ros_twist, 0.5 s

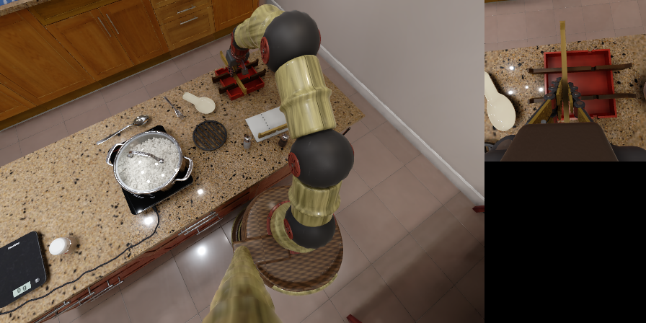R 817 108 103, 39 11 -91, 32 -95 2, 10. Base. Camera 37 184 853, 35 -6 -93, -15 -99 0

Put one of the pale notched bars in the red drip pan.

twist: {linear: {x: 0.012, y: 0.008, z: -0.011}, angular: {x: 0.00, y: 0.01, z: 0.01}}
gripper: {position: 0.000}
cmd_vel: {linear: {x: 0.000, y: 0.000}, angular: {z: 0.000}}
